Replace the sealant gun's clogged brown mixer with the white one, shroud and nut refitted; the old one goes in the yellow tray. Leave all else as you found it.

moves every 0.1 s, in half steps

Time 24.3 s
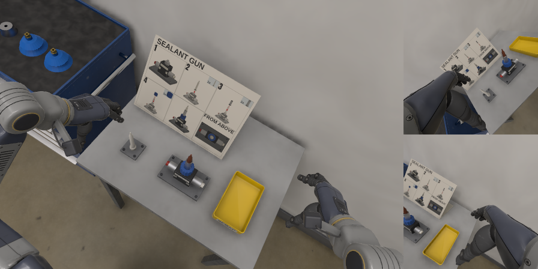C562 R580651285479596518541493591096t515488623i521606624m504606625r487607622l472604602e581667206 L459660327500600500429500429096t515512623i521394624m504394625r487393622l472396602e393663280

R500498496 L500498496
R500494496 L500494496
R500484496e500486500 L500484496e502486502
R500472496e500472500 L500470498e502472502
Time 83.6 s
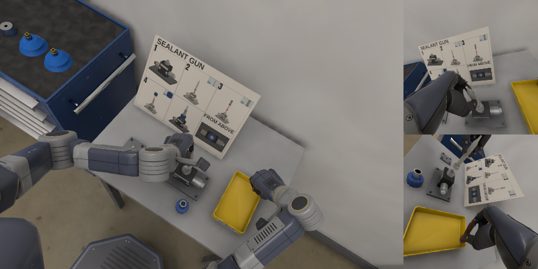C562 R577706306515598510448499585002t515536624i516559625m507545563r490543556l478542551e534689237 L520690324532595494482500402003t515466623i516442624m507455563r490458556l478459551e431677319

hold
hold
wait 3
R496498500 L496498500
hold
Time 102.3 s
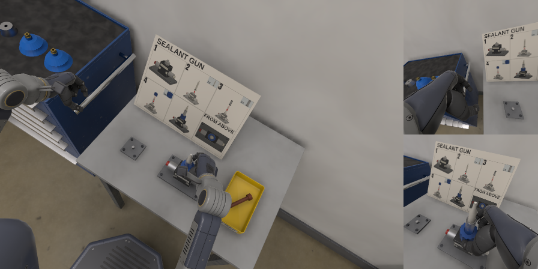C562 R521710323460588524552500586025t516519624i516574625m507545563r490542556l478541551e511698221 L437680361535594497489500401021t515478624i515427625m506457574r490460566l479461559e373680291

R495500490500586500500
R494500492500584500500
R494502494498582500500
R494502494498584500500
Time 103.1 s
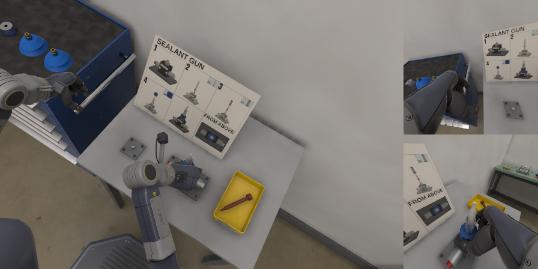C562 R520710323513588546596499473025t515519624i515574625m507545563r490543556l478541551e511695236 L437680361535594497489500401021t515478624i515427625m506457574r490460566l479461559e373680291

R496500498498548502500
R498500498500538502500
R500498498500536500500e479482541
R500498500500536500500e448484531
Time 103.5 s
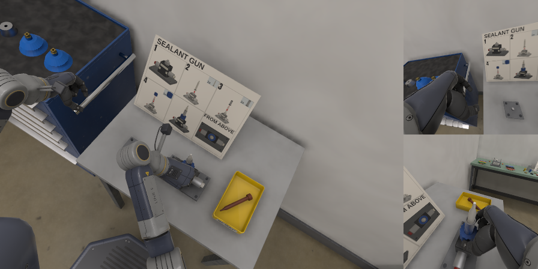C562 R520710323525588541586500449026t515519624i516573625m507545563r490543556l478541551e507691247 L438680361535594497489500401021t515478624i515427625m506457574r490460566l479461559e373680291

R500498500500538502500e422482527
R498498500500540502500e416474531
R498500500500542500500t504525494i502476493e422464537
R498500500500544500500e430456540
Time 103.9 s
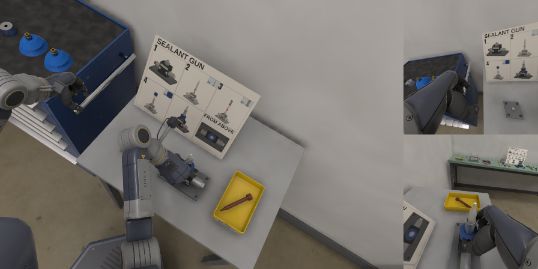C562 R520710323537588530563500422026t515519624i515573625m507545563r490543556l478541551e490686253 L437680361535594497489500401021t515478624i515427625m506457574r490460566l479461559e373680291

R500500500500554500500e431436556
R500500500500568500500e439410578
R498500502500560500500t502514498i502487498e460412573
R498500500t500502500i500499500
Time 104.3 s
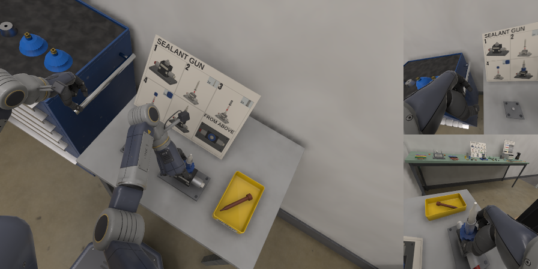C562 R520710323546588512526500403026t515519624i514574625m507545563r490543556l478541551e478669267 L437680361535594497489500401021t515478624i515427625m506457574r490460566l479461559e373680291

R500500496502506502500t500499500i500501500e491484509
Rt500497500i500502500
Rt500496500i500503500
Rt500494500i500506500m500499502r500499502l500499501
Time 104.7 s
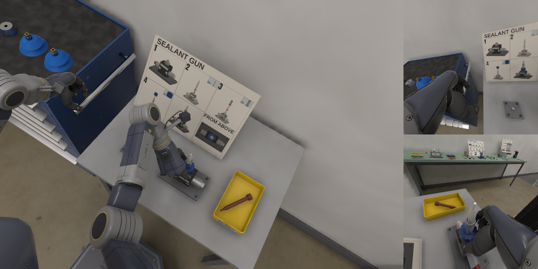C562 R519710323545588512525501403031t515515625i514577626m507545563r490543556l478541551e476667268 L437680361535594497489501401021t515478624i515427625m506457574r490460566l479461559e373680291

R502498498i501506500m500499506r500499504
Rt500497500m500500507l501498505
Rm500500506r500499506l501499504
R502498496t500501500m500500506
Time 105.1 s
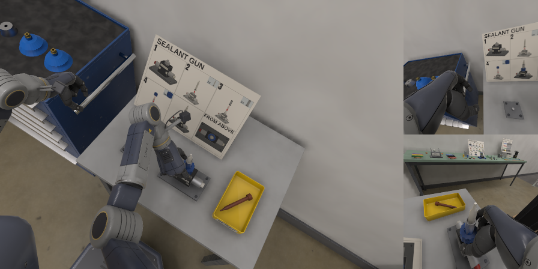C562 R520710323545588512525501403037t515511625i515582626m507544569r490541560l479539555e476667268 L437680361535594497489500401021t515478624i515427625m506457574r490460566l479461559e373680291

Rr500500503l500500502
R502498496r500500502l500500502
Rm500500501r500500502
Rl500500502
R502500496500496500500r500500502
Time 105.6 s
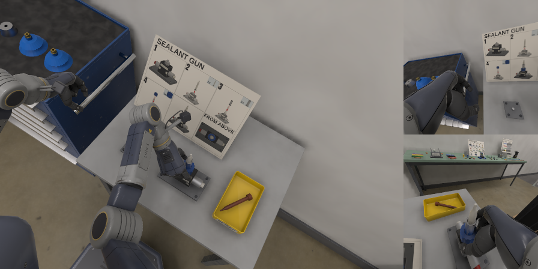C562 R520710323545588513526501403036t515512625i515582626m507544574r490541565l478539558e476667268 L437680361535594497489500401021t515478624i515427625m506457574r490460566l479461559e373680291

R500502494500462500500r500499501e467522458
R502502492500422500500l501500501e450552409
R505500488498404498500m500500501e475576381
R509496487500400498500e516584377
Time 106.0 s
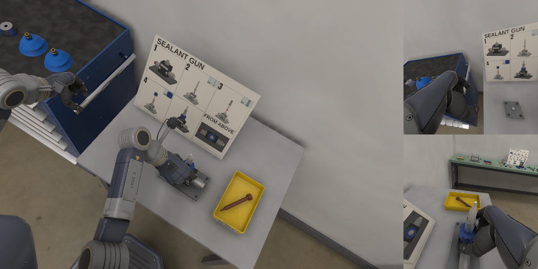C562 R520711323531589534574500433036t515512625i515582626m507544574r490540566l479539559e470678251 L437680361535594497489500401021t515478624i515427625m506457574r490460566l479461559e373680291

R510498493500400500500e553584383
R510500497500400500500
R510500497500400500500
R508496500500400500500
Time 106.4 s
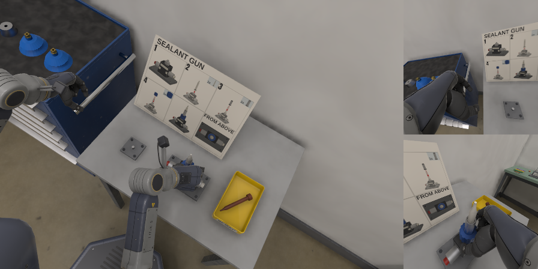C562 R521711323498589546600500504036t515512625i515582626m507544575r490540566l479539559e486694227 L438680361535594497489500401021t515478624i515427625m506457574r490460566l479461559e373680292

R508496500500402500500
R508498500500406500500
R506500500500414500500
R506500502500418502500e511500511
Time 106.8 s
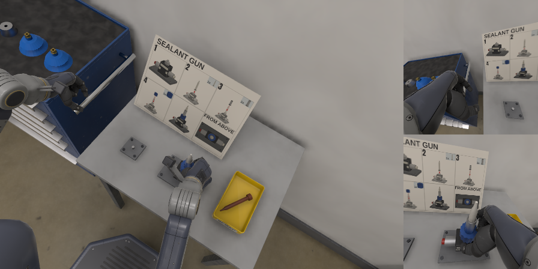C562 R521710323469589534574500567036t515512625i515582626m507544575r490540566l479539559e500697217 L438680361535594497489501401021t515478624i515427625m506457574r490460566l479461559e373680291

R506502504500420502500e499496542
R506500506500422502500
R504498506500420502500
R502498506502414502500
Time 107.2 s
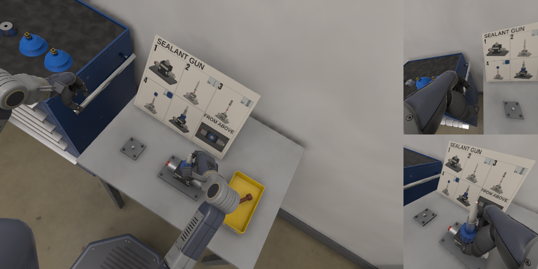C562 R521711323455589513530501595036t515512625i515582626m507544575r490540566l479539559e498695232 L437680361535594497489501401021t515478624i515427625m506457574r490460566l479461559e373680291

R502498506502406500500t500501500i500498500
R500498506502400500500t500510500i500490500
R500496506500400500500t500512500i500488500
R502496502500430500500t500505499i500495499m500500499
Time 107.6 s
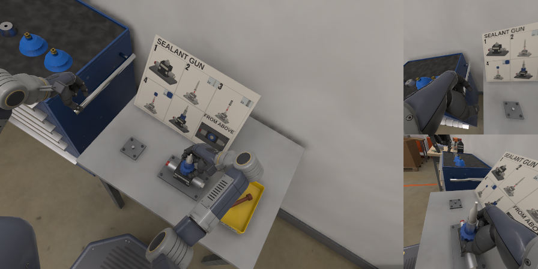C562 R521710324459588477452500588027t516517625i515575626m507544574r490540566l479539559e508686257 L438680361535594497489501401021t515478624i515427625m506457574r490460566l479461559e373680291

Rt501514497i502488497m500500497r500501498l500500498
R500498496t501525493i503476493r500500497
R498498496502504498500t502530492i504471492m500500497l501500497
R500498496502530500500t502528492m500500497r500500497 L500498496
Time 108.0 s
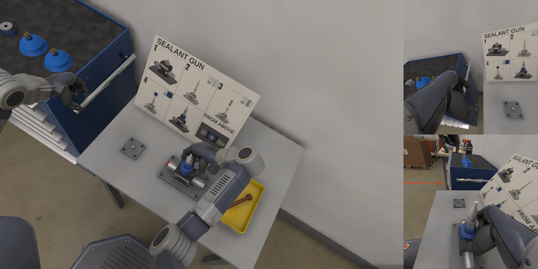C562 R521710324460589477451500587025t515519624i516574625m507544571r490540563l479539557e510684259 L438680361535594497489501401021t515478624i515427625m506457574r490460566l479461559e373680291

R502498494500564500500t503531491i504469490m500500497r500500497l501501498
R501500490500584500500i503470490m500500497l500500498
R501500488500592500500t503530491i503471491m500500497r500500497l500500498
R501500488500590500500t503529492i504473492m500500497l500500498
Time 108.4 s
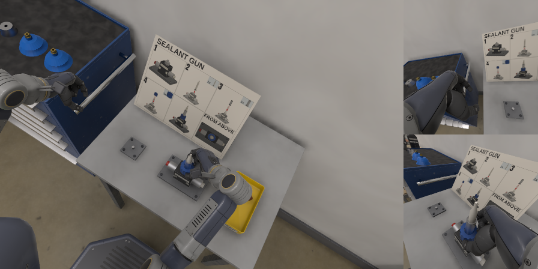C562 R521710324454589504512501599024t514520624i515574625m507544567r490540560l479540554e501693242 L437680361535594497489500401021t515478624i515427625m506457574r490460566l479461559e373680291

R499500490500588500500t503527493i504474493m500500497r500501497l500501498
R499500490502584500500t503526494i503475493m500500497l500501498
R497500490502578500500t504525494m500500497r500501498l500501498
R496500492500576500500t503524494i502476494m500501498
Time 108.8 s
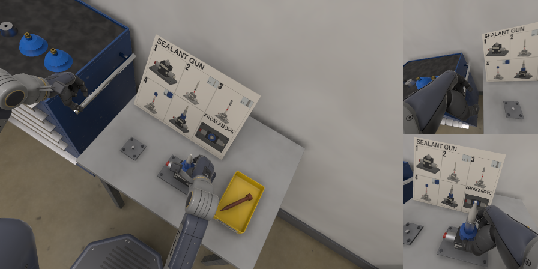C562 R521710323465589531567501574024t515520624i515574625m507544564r490541557l479541552e502697220 L437680361535594497489500401021t515478624i515427625m506457574r490460566l479461559e373680291

R496500492500576500500t503523494i503477494r499501499l500501499e503500478
R496500494502578500500i503477494e486500505
R494500494500584500500r499501499
R494500496500588500500
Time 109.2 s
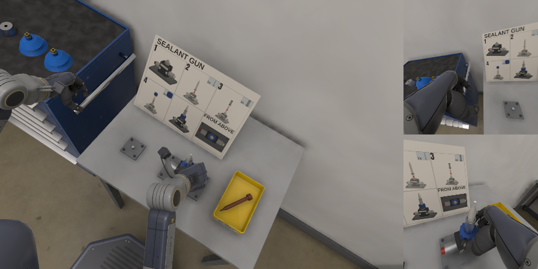C562 R521711323489588545598500522025t515519624i516574625m507545563r490542556l478542551e499697219 L437680361535594497489501401021t515478624i515427625m506457574r490460566l479461559e373680291

R494500498500590500500
R494500498500592500500t502525494i502476493r500501499
R494500498500592500500e412452594
R496500500498592500500
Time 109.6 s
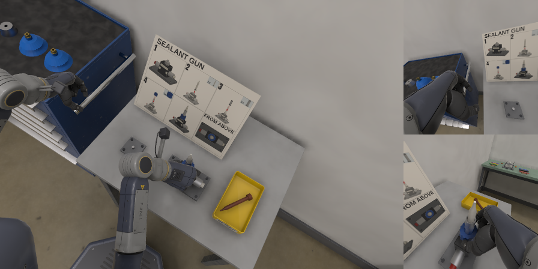C562 R520711323518588544593500463025t515519624i514574625m507545563r490542556l478542551e482691236 L437680361535594497489500401021t515478624i515427625m506457574r490460566l479461559e373680291

R496500500498592500500t502518496i503482496
R496500500500590500500t501515497i502486497
R500500502500590500500t502518497i503484497r500501500e475404614
R500498502500586500500t501516497i502486497e491394613
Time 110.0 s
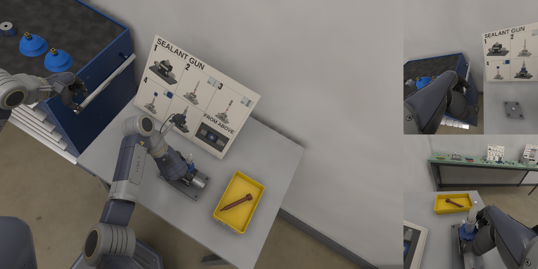C562 R520711323543588518540499408026t515518624i515573625m507545563r490543556l478542551e473673260 L437680361535594497489501401021t515478624i515427625m506457574r490460566l479461559e373680291

R498498502500554500500t501507499i501495499r500500499
R502498498t501500500i500501500r500499500
Rt501498500i500502500
Rt501497500i500503500
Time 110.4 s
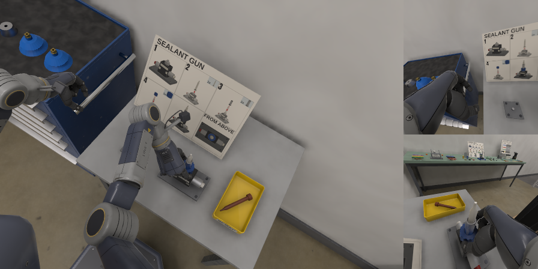C562 R520710323546588511525499403029t514516624i515575625m507545563r490542556l478542551e474665269 L438680361535594497489500401021t515478624i515427625m506457574r490460566l479461559e373680291

Rt501497500i500504500
Rt501495500i500505500m500499505r500499502l500499501
Ri500504500m500498507r500499506l501498505
Rt500498500m500498508r500499505l500498504
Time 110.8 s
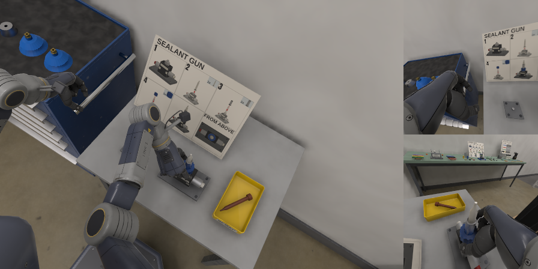C562 R520711323546588511525499403036t516511624i515581625m507543568r490541560l478540554e474665269 L437680361535594497489500401021t515478624i515427625m506457574r490460566l479461559e373680291

Rm500500506l501498504
R498500498m500501504r500500502l500499504
Rr500500502l501500504
Rm500500502r500500502
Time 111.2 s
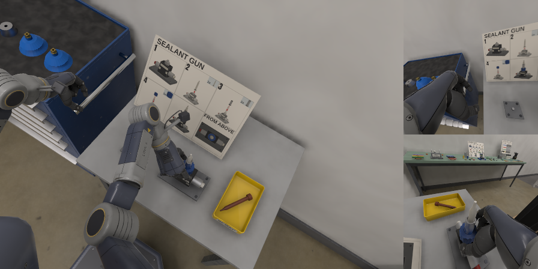C562 R519711323546588511525499403036t515511624i515581625m507544574r490541563l479539559e474665269 L437680361535594497489500401021t515478624i515427625m506457574r490460566l479461559e373680291

Rr500500502
Rr500500502l500500501
R502500494502482502500r500500502
R503500490502444502500
R505498488502414500500r500499501e473578391
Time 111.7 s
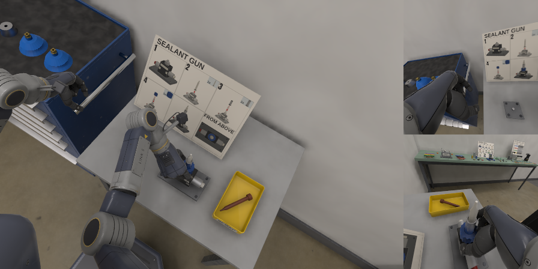C562 R520711323542589521544500410036t515511624i515581625m507543574r490541565l479539560e471671261 L437680361535594497489500401021t515478624i515427625m506457574r490460566l479461559e373680291

R507496490502404500500
R509496491500402500500
R510498493500400498500
R510498495500400498500
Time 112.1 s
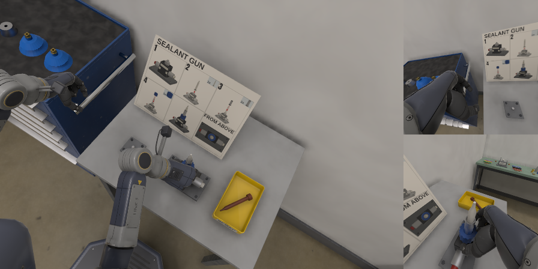C562 R520711323520588542590501455036t515511624i515581625m507543574r490540566l479539560e477689235 L437680361535594497489501401021t515478624i515427625m506457574r490460566l479461559e373680291

R512498497500400500500
R510498499500402500500
R506498500502404500500
R506498500502408500500
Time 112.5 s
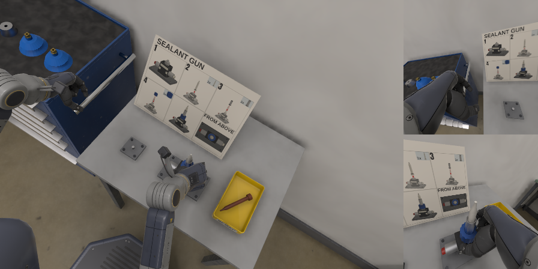C562 R521711323486588545596500530036t515511624i515581625m507543574r490540566l479539560e498697218 L438680361535594497489500401021t515478624i515427625m506457574r490460566l479461559e373680291

R508500502500416500500
R508500502500422500500e498500526
R506500504500424502500e491496553
R506500504500422502500
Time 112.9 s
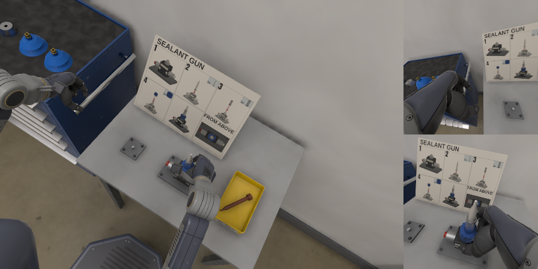C562 R521711323462589527559500581036t515511624i515581625m507543574r490540566l479539560e499697222 L437680361535594497489501401021t515478624i515427625m506457574r490460566l479461559e373680291

R502500506502418500500
R500498508502412500500
R500498508502404500500t500504500i500496500
R500496506502400500500t500512500i500488500
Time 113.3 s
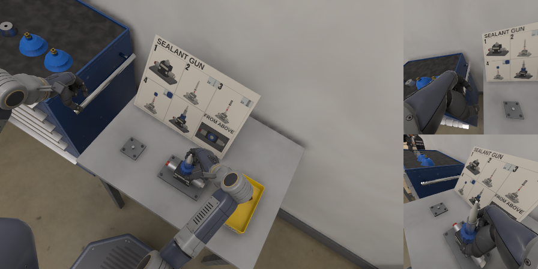C562 R520711324453588495489500599035t515512624i515581625m507543574r490540566l479539560e501691247 L437680361535594497489501401021t515478624i515427625m506457574r490460566l479461559e373680291

R500496504502406498500t500504500i500495500
R502496500500444498500t500508499i501493499m500500499r500500499l500500499
Rt500518497i502485497m500500497r500500497l500500497
Rt501529492i503473492l501500497
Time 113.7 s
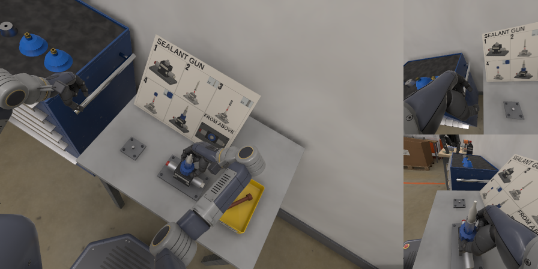C562 R521710324460588475447500585026t516518624i515575625m507544573r490540565l478539559e510683260 L438680361535594497489500401021t515478624i515427625m506457574r490460566l479461559e373680291

R500498494502508500500t502529492i504471491m500500497r500500497
R500500494500540500500t503531491i505468490m500500497r500500497l501501497e468522470
R502500492500572500500m500500497
R499500490500588500500m500500497r500500497
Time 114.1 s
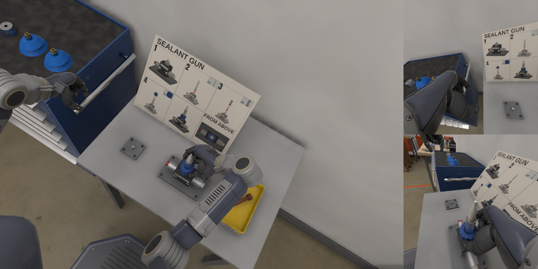C562 R521710324455588487474500596024t514520624i518574625m507544569r490540561l479540555e504688253 L438680361535594497489500401021t515478624i515427625m506457574r490460566l479461559e373680291

R499500488500592502500t504530491i502470490m500500497r500501497l500500498
R497500488502590502500
R497500490502586500500t505528492i501471491m500500497r500501498l500500498
R497500490500582500500
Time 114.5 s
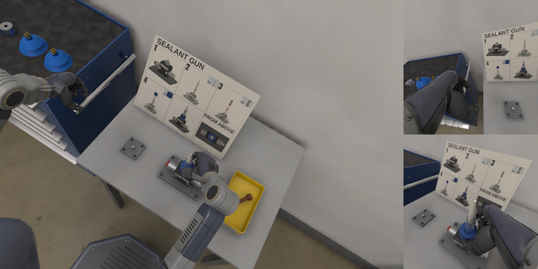C562 R521711323457588518540501592024t515520624i518574625m507544566r490541558l479540553e498696228 L437680361535594497489500401021t515478624i515427625m506457574r490460566l479461559e373680291

R496500492502580500500m500500497r500501498l500501498e517508421
R494500492502580500500e507502451
R494500494502582500500t504527493i502472492m500501498r499501499e493500484
R494500494502584500500t504525493i502473492r499501499l500501499
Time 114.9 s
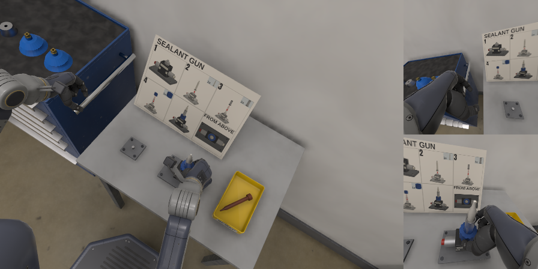C562 R521711323475588540585501553024t516520624i516574625m507544563r490542556l478541551e500697217 L438680361535594497489500401021t515478624i515427625m506457574r490460566l479461559e373680291

R494500496500588500500i503474493r499502499
R494500496500592500500t503524494i504475494m500501500
R492500497500592500500i503477494e394462575
R492500498500590500500
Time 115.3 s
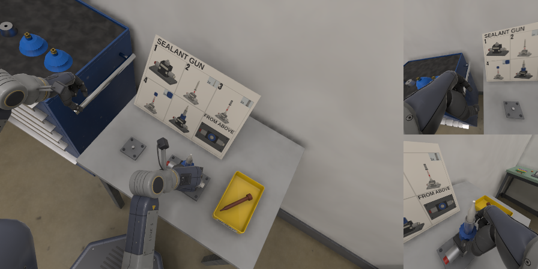C562 R520711322505588547599500488026t516519624i516573625m507545563r490543556l478542551e483693228 L437680361535594497489501401021t515478624i515427625m506457574r490460566l479461559e373680291

R494500500500590500500e410432598
R494500502500592500500
R496500502500592502500
R498500502500590502500t502524494i503478494
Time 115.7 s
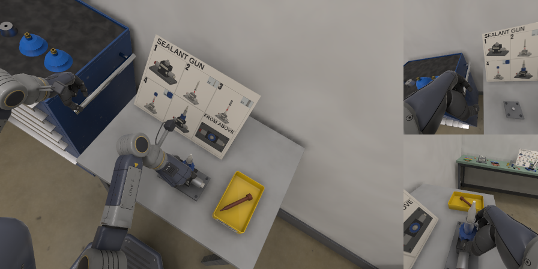C562 R520711323534588532568500427026t516518624i515573625m507545563r490543556l478542551e469677250 L437680361535594497489501401021t515478624i515427625m506457574r490460566l479461559e373680291

R498500504500590502500t502522495i503481495
R500498504500572500500t501512498i501489498
R502498500500534500500t500501500i500499500
Rt501498500i500501500
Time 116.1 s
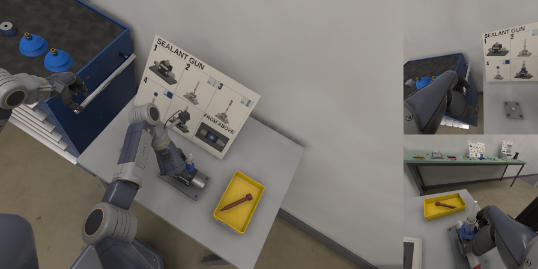C562 R520711323546588511525499403027t515518624i514574625m507545563r490543556l478542551e473664269 L438680361535594497489500401021t515478624i515427625m506457574r490460566l479461559e373680291

Rt502497500i500502500
Rt502497500i500503500
Rt501494500i500506500m500499502r500499502l500499501
Rt500495500m500498506r500498504l500498504
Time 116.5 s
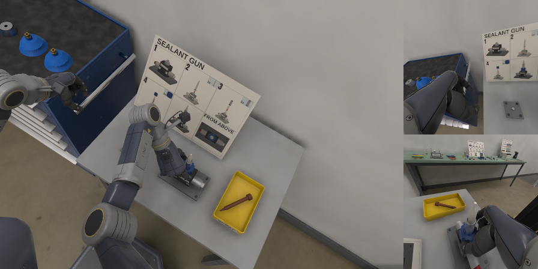C562 R520710323546588512525500403032t516514624i514577625m507545563r490543556l478542551e473664269 L437680361535594497489501401021t515478624i515427625m506457574r490460566l479461559e373680291

Rt499497500m500498507r501497505l501497504
R500500496500492502500t499500500m500499507r500499506l501499505
R502500494502458502500t499501500i500501500m500500506r500499504e473536450
R503502492502420500500l500500502
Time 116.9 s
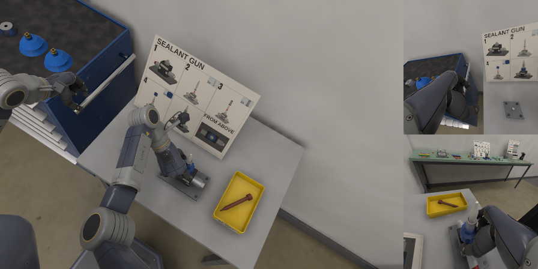C562 R520711323544589515532500405036t515511624i515581625m507543571r490541562l478539556e470668264 L438680361535594497489500401021t515478624i515427625m506457574r490460566l479461559e373680291

R505500488500402500500r500500502l500500502
R507496490500400498500r500500502
R510498493502400498500r500500502e541576383
R510500497500400500500r500500502l501500501
